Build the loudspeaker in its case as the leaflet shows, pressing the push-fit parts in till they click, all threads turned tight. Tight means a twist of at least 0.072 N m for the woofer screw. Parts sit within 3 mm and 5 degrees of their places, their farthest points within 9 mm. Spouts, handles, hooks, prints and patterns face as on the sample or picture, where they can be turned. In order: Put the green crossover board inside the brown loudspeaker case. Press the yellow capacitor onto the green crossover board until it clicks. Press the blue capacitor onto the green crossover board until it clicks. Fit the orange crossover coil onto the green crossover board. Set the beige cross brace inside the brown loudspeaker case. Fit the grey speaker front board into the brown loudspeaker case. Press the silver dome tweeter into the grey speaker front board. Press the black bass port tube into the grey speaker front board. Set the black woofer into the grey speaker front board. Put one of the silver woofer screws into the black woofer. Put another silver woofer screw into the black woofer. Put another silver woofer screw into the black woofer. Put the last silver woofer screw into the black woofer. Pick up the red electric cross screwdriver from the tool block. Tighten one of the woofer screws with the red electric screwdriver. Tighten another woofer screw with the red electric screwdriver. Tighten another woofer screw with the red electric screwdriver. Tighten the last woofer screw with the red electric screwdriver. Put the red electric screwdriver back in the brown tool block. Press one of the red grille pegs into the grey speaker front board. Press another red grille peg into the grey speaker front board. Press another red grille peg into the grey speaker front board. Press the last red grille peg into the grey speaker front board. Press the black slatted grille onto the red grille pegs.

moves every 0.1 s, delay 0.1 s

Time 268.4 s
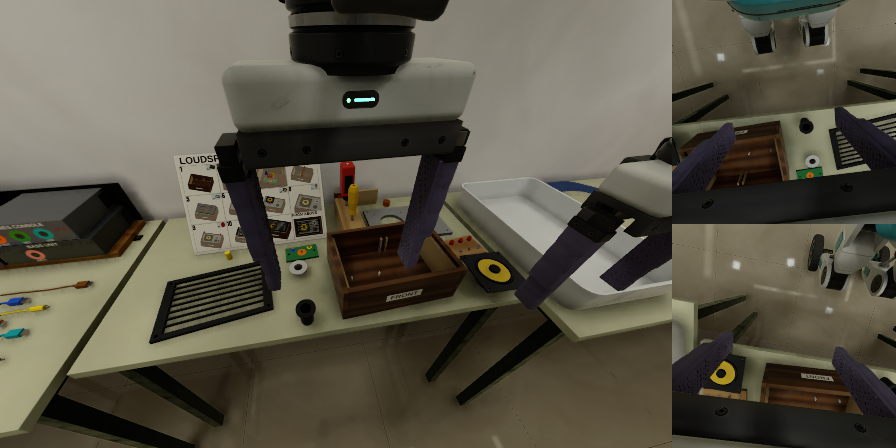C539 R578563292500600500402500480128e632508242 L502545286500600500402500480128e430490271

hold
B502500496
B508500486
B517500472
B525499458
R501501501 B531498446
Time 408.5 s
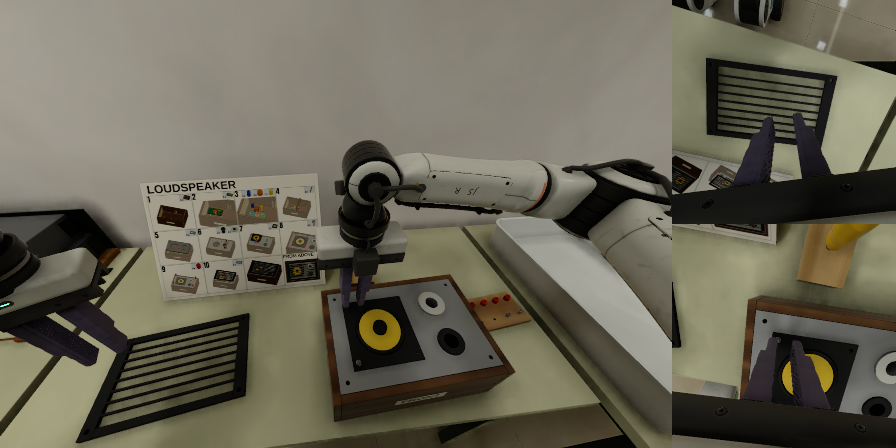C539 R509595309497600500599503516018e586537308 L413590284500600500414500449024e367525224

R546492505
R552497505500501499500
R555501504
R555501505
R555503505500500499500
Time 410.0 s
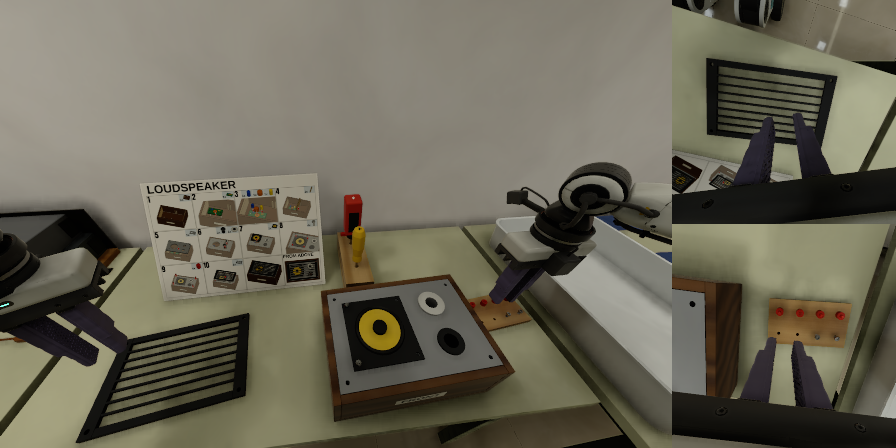C539 R594608317499600499599501513021e636537254 L413590284500600500414500449024e367525224

R525519502
R515514502
R507510501
R502505500
R500502500
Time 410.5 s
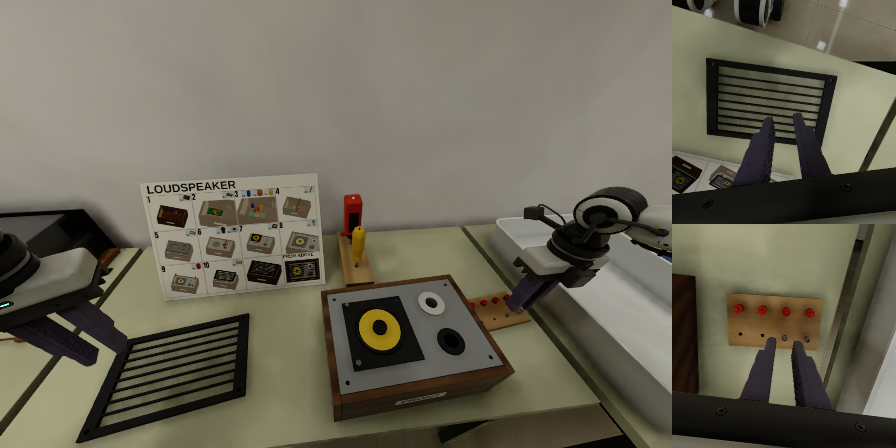C539 R603616318500600500599500513021e636537251 L413590284500600500414500449024e367525224

hold
hold
R500505500
R500511500
R500516500
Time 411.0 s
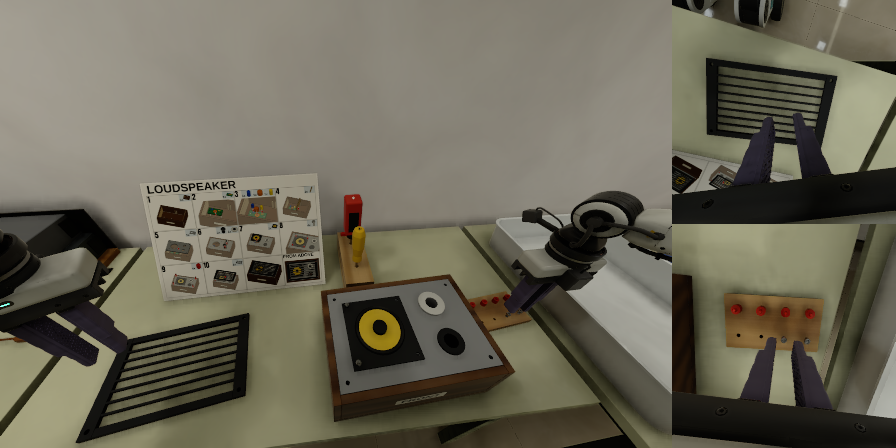C539 R603618318500600500599500513021e636537251 L413590284500600500414500449024e367525225

R500518500
R499515500
R499510500500500499500
R500504500
hold
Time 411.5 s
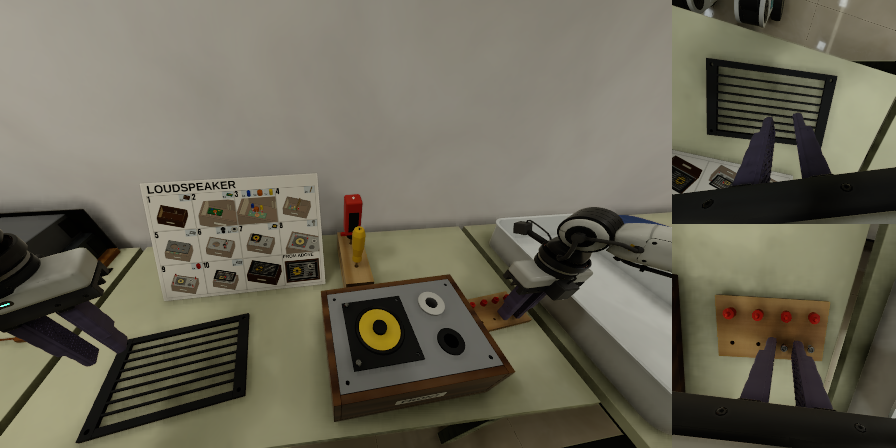C539 R603625318501600500599499513021e636538253 L413590284500600500414500449024e367525224

hold
R500500500500500500479
hold
hold
hold
hold
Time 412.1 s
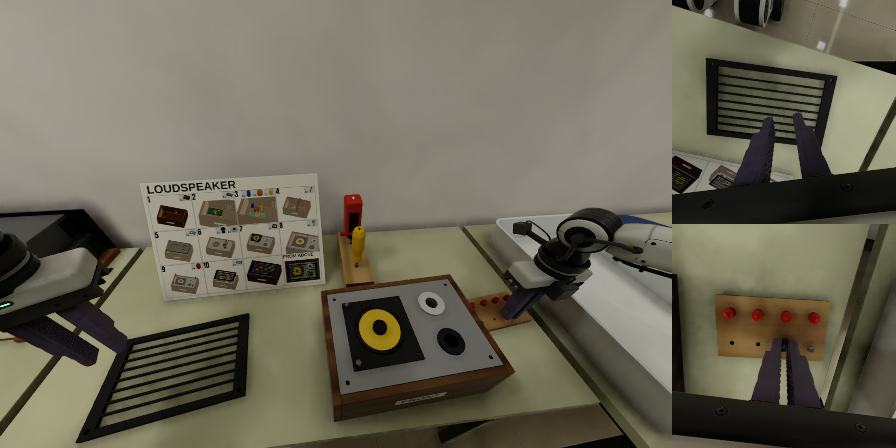C539 R603625318501600500599499513008e636538253 L413590284500600500414500449024e367525224

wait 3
R500495500
R498489500
R493482500
R487476499
R479471499
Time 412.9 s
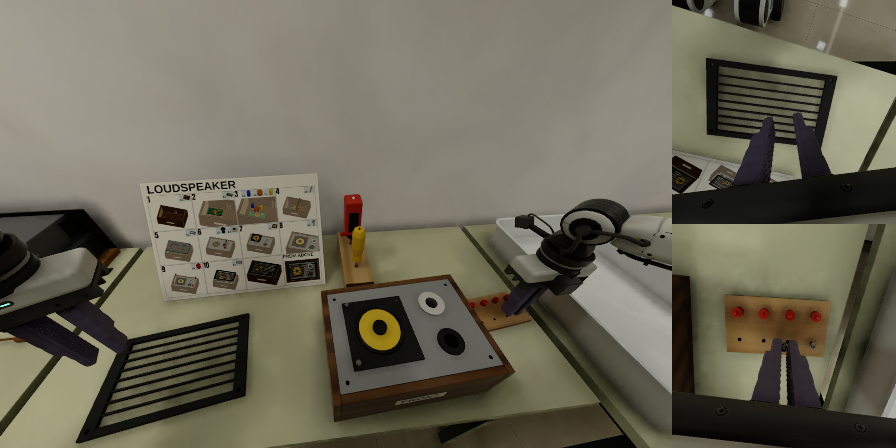C539 R601619318501600500599499513008e636537253 L413590284500600500414500449024e367525224

R471468498
R463467498
R458469498
R456470497e490499529 Le500500499
R456472497499499500500
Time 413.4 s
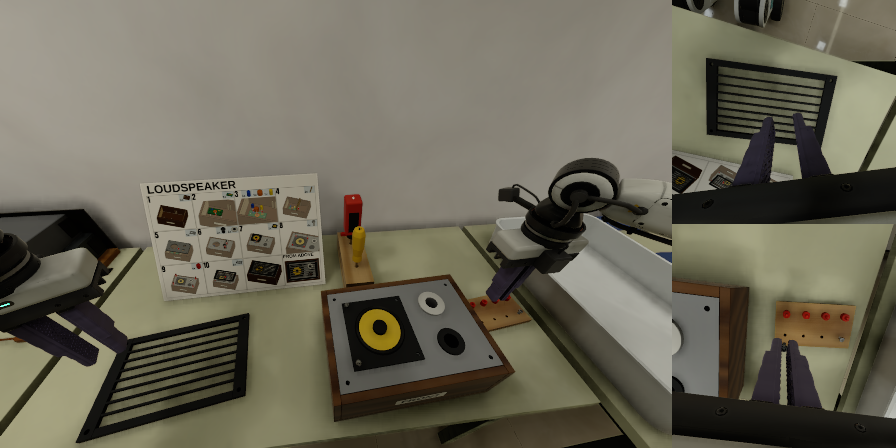C539 R583602317501600501599499513008e634538260 L413590284500600500414500449024e367525225

R455474497
R453479497
R451484497
R450487497500499501500
R449491497e468494537
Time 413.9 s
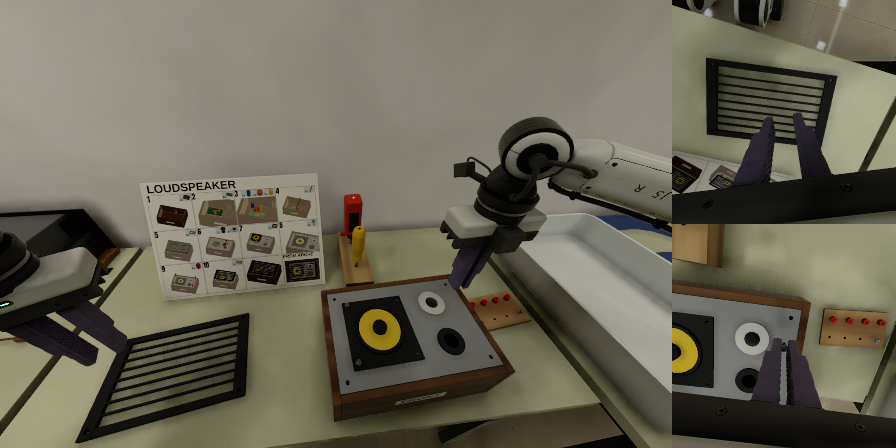C539 R557590315502600500599498514008e624537279 L413590284500600500414500449024e367525224

R450494497
R456501497
R464507498
R475512499
R485514499500499500500
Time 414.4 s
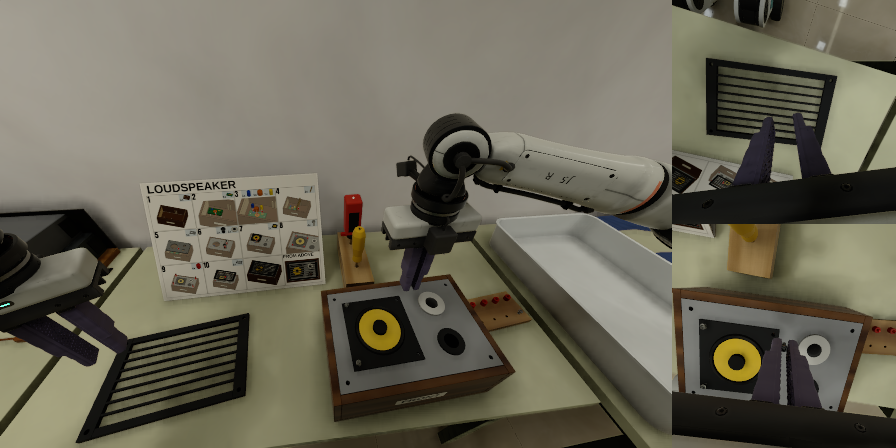C539 R534590314501600500599499515008e607535297 L413590284500600500414500449024e367525225

R493513499
R498510500
R500506500
hold
hold
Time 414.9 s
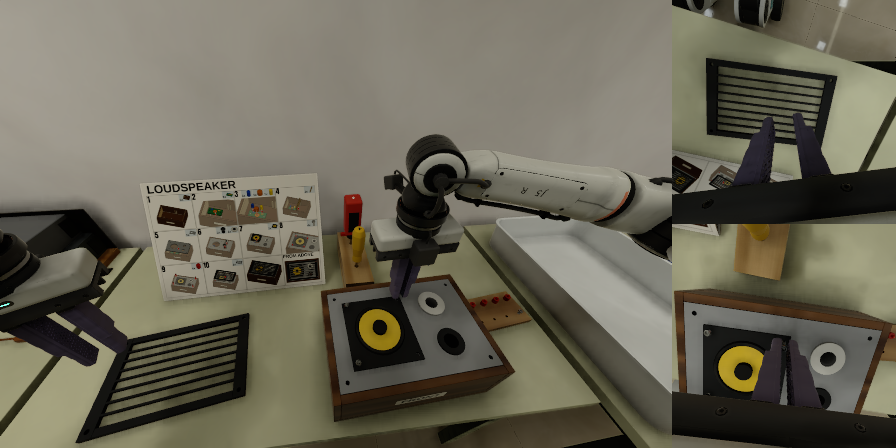C539 R531596313501600500599499516008e603538299 L413590284500600500414500449024e367525224

hold
R500501500
R500503500500500501500
R500506499500500502500
R500507499
R500508500
R500508500
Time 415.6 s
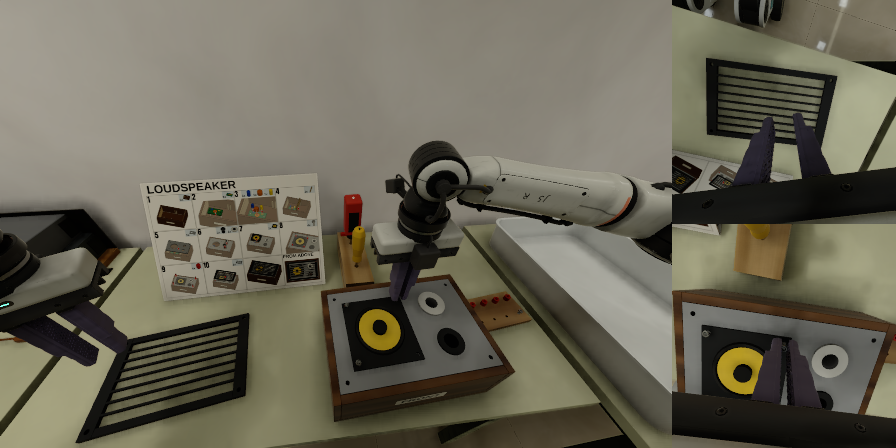C539 R531598313499600500599501516008e605539298 L413590284500600500414500449024e367525224

R500507500
R500506500
hold
R500501500
hold
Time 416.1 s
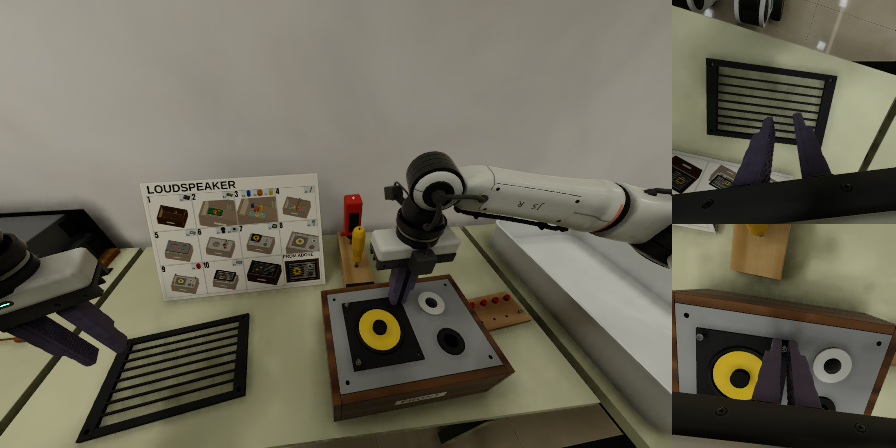C539 R531601313500600500599500516008e605541298 L413590284500600500414500449024e367525225

hold
R500500500
R500500500500500500510
hold
hold
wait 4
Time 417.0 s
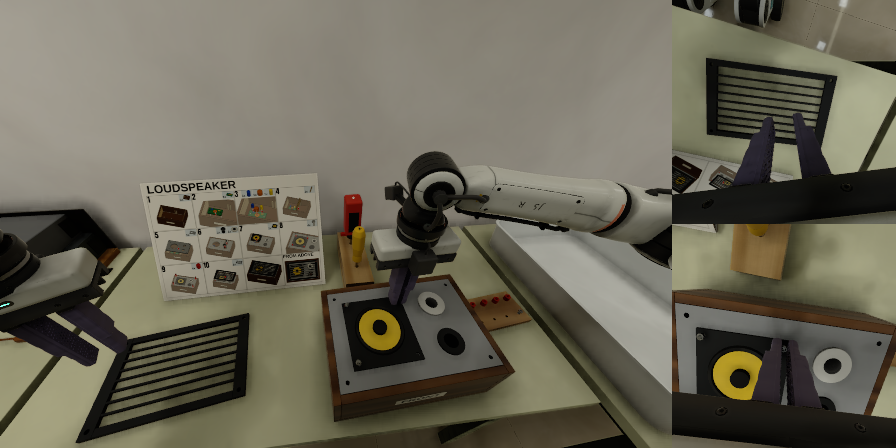C539 R531601313499600500599501516009e605540298 L413590284500600500414500449024e367525224

hold
R500499500
R501495500
R502491501
R509488501
R517487501500501500503
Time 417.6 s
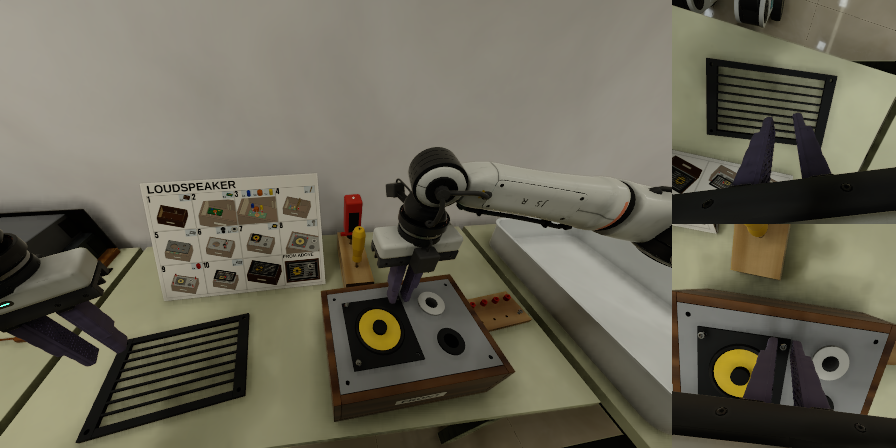C539 R532599313499600500599501516018e605540298 L413590284500600500414500449024e367525224

R527488502
R536489503
R545493504
R550497504
R552501504
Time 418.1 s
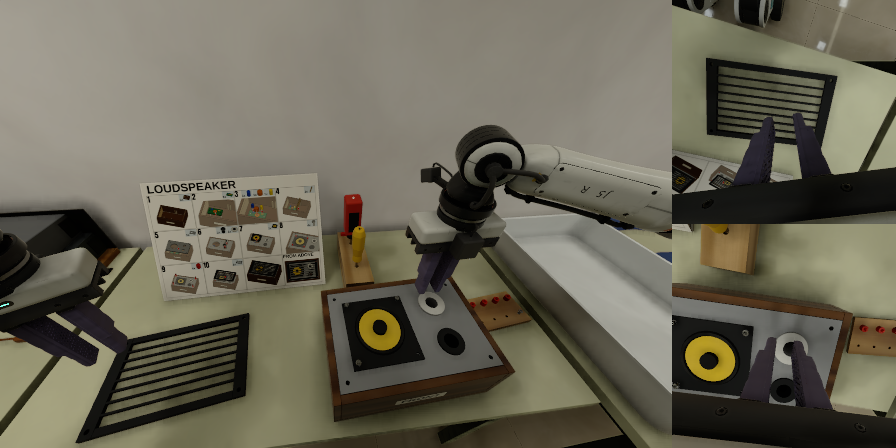C539 R548593315499600500599501515021e618538287 L413590284500600500414500449024e367525224

R551503504
R551507504500501499500
R550511504
R549515504
R548519504
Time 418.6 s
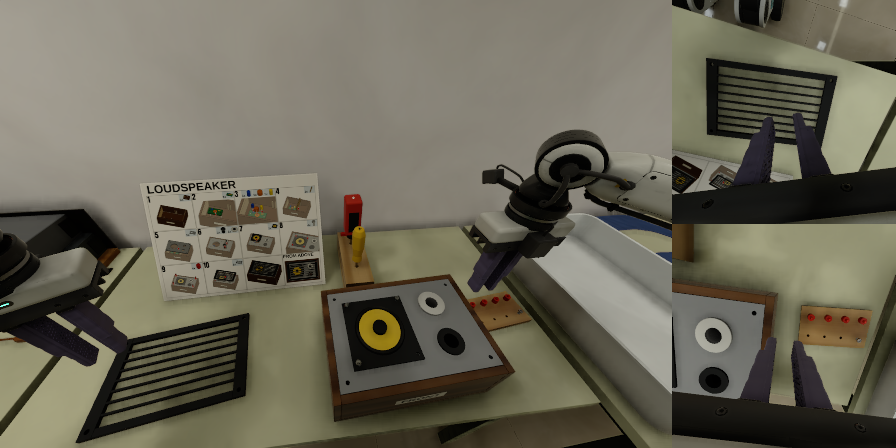C539 R579596317499600500599501514021e633537263 L413590284500600500414500449024e367525224

R547521504
R546522504501501500500
R543523504
R538524503
R530522502500500499500
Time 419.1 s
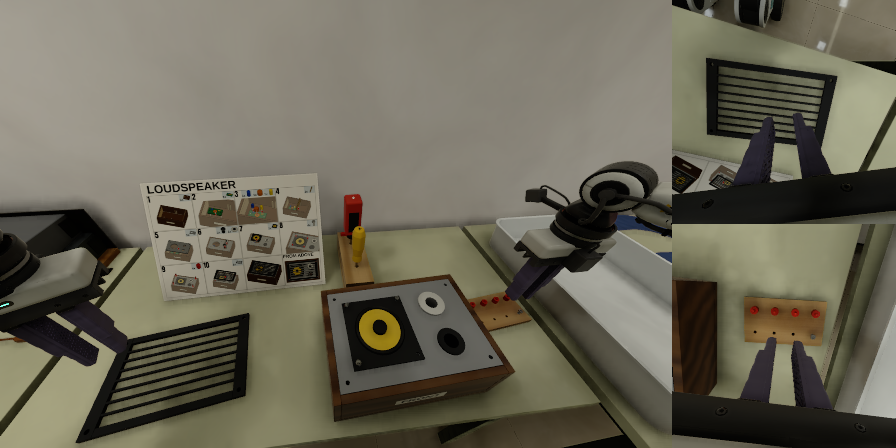C539 R601607319499600500599501513021e636536252 L413590284500600500414500449024e367525224

R522519501
R512514501
R505509501
R502504501
R500501500
